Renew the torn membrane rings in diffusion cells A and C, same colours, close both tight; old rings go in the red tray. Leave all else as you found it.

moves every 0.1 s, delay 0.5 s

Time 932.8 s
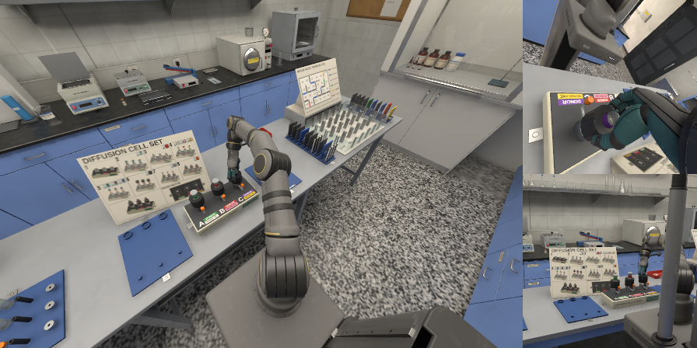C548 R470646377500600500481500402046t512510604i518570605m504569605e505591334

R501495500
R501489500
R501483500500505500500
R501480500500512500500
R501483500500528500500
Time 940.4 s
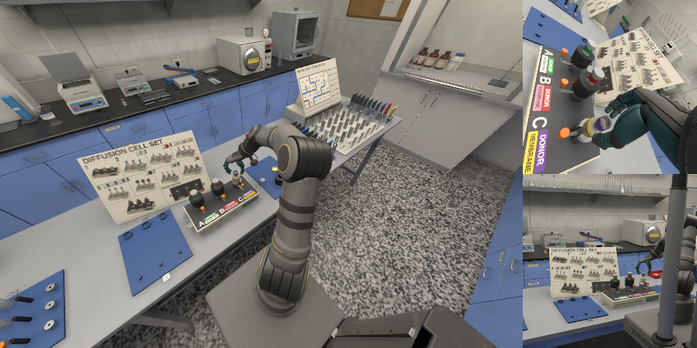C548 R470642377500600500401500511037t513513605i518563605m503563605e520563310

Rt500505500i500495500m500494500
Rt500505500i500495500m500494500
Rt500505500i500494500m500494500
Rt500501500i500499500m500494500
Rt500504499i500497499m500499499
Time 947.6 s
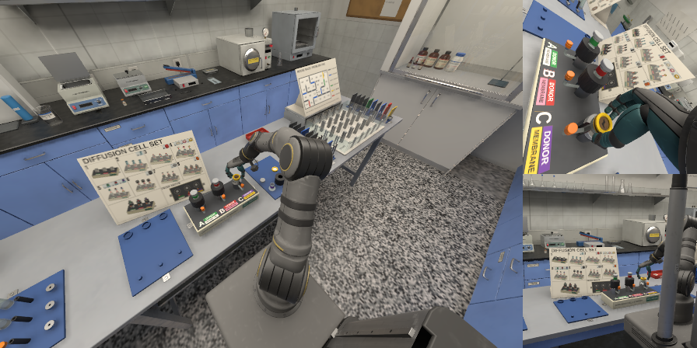C548 R470648377499600500401499510034t513513605i518562606m504558606e521565313

R501496501500504500500m500495498
R501489501500511502500t501511498i499492498m500494498
R499485511501517504500i500492498
R496486529501520505500t500511498
R492492548502521506500
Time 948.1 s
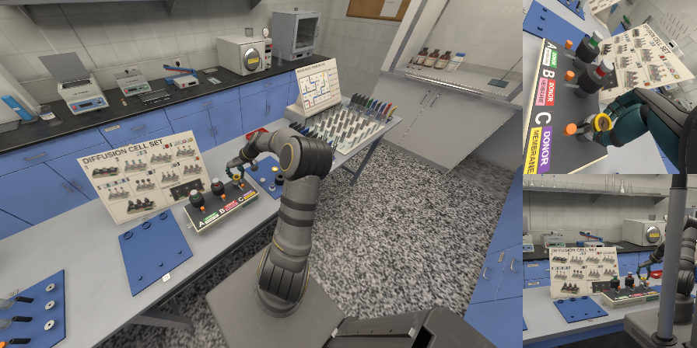C548 R470648377499600500401499510028t513516605i518558606m503556606e521565313

R490498561502521506500
R489502567502522505500t500513497
R489505570503522505500t500514497i499491498m501494499
R488509570504522505500t501516496m501494498
R488512570504522505500t501515497
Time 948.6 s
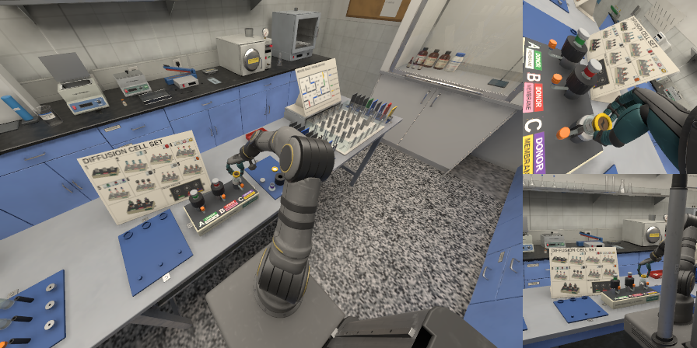C548 R469644385495600502405495531027t513516605i518557605m503555605e521564313

R488515570505522504500
R488518570505522504500i500490497m500493498
R489522565505522504500
R490528558506522504500
R491529544506522503500
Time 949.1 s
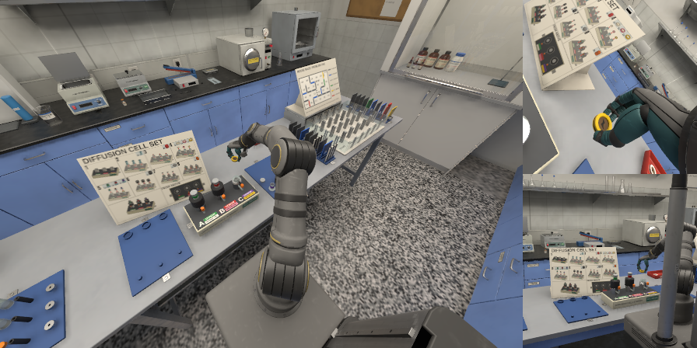C548 R464646410489599506418488556027t513517604i518557606m504555606e514577326

R492528528506522503500
R495520515506518502500
R498512507
hold
R500501501501502500500t500511498i499494499m500495498
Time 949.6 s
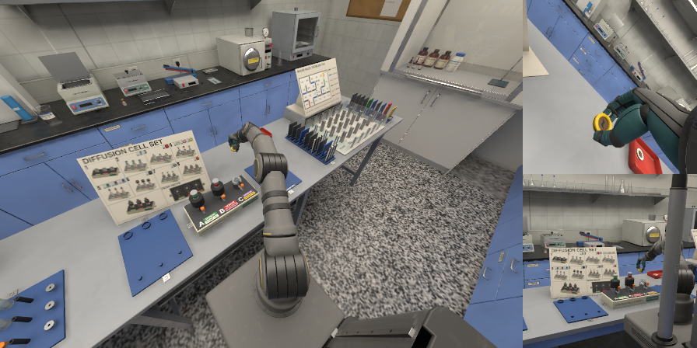C548 R460654437487598515440480577027t513516605i518557605m503555606e502601337

hold
hold
R500500500t501511498i499493498
hold
hold
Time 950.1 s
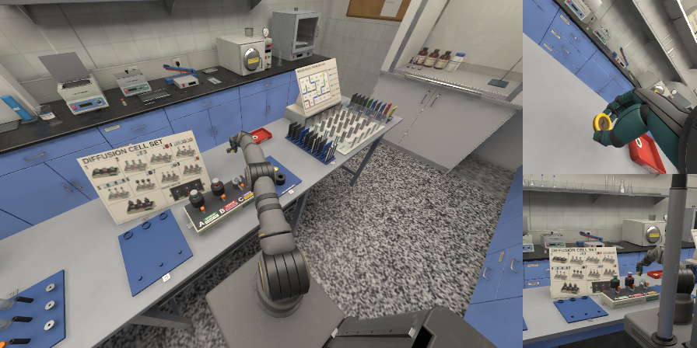C548 R458661442488597523456474586027t513516605i518557605m503555606e498604337

hold
B502494500
B505483500
B509470500
B513459500
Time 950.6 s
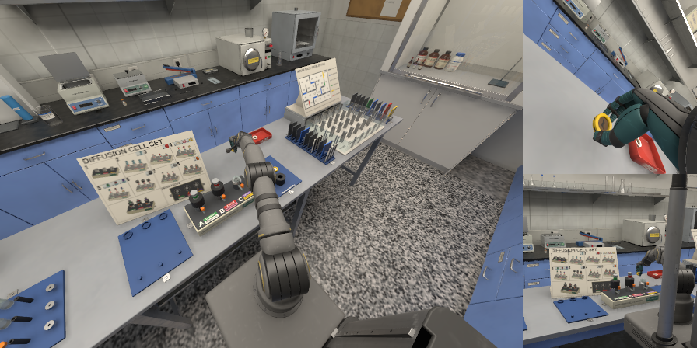C548 R458661442488597523456474586027t513516605i518557605m503555606e498604337

B516451500
B518444500
B519440500
B519438500
Rt499512498 B519440499
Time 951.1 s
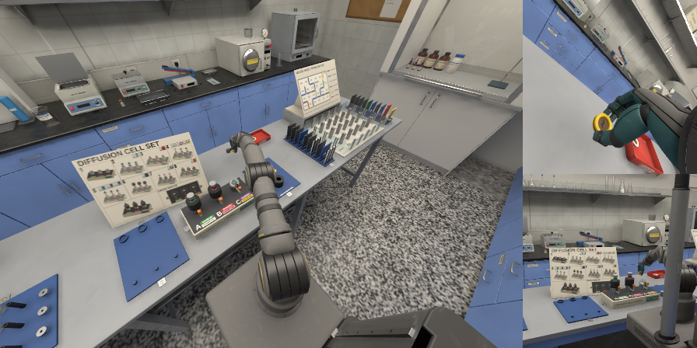C547 R458661443488597523456474586027t513516605i518557605m503555606e498605337

B518444499
B516450500
B513459500
B510470500
B506482500
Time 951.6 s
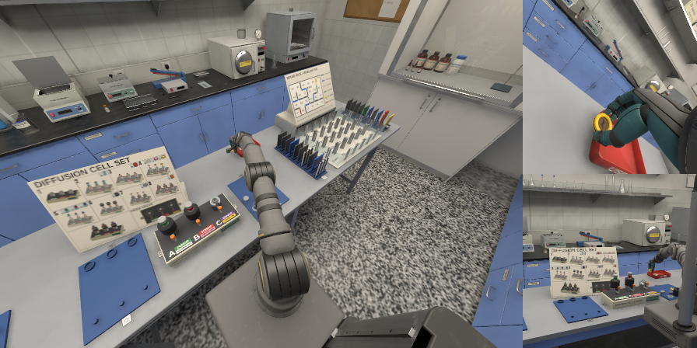C548 R458661442488597523456474586027t513516605i518557605m503555606e497604336

hold
hold
hold
hold
hold
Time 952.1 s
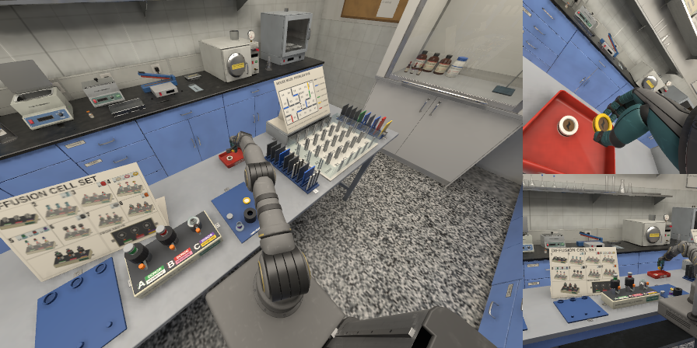C548 R458661442488597523456474586027t512516605i518557605m503555606e497605336

hold
R500506498
R501513497
R501522497
R501527498
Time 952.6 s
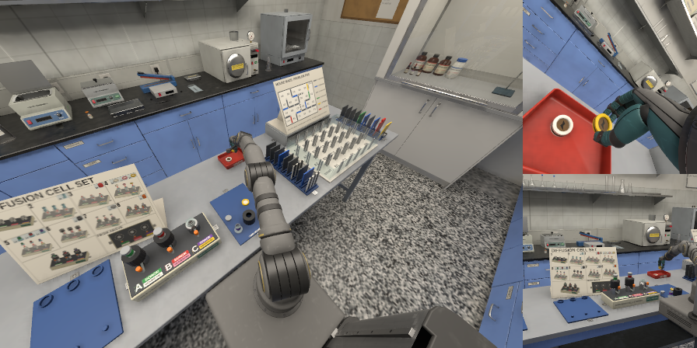C548 R458661442488597523456474586027t512516605i518557605m503555606e498605337

R500526499t502512498
R500521499
R500513500
hold
hold
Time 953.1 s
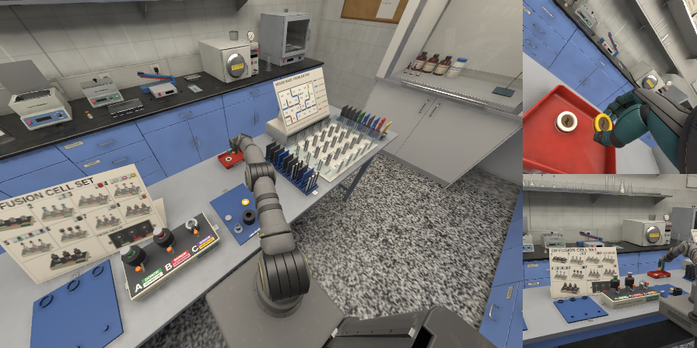C548 R458666442488597523456474586027t512516605i518557605m503555606e498606337

hold
hold
R500498500500499500500t500509499i500495499m501497499
Rt500503500i500498500m500499500
R500497501500498500500t500499500i500501500m500501500
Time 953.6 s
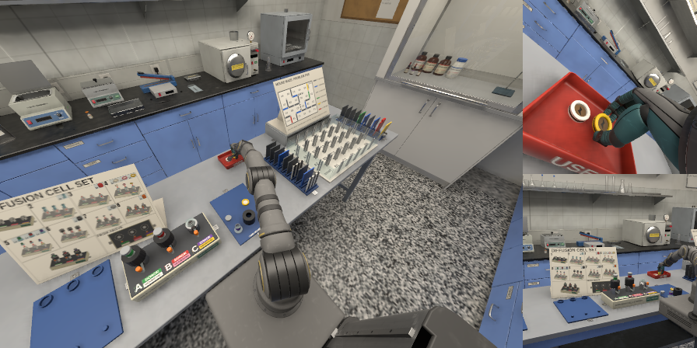C548 R458673441488597523456474586027t513516605i518557605m503555606e498610338

R499497501t500499500i500501500m500501500
R499497501500498500500t500498500i500502500m500502500
R499496501500498500500t500498500i500503500m500503500
R500492501499497499500t500495500i500507500m500507500
R501486501497497498500t500491499i500511499m500514499
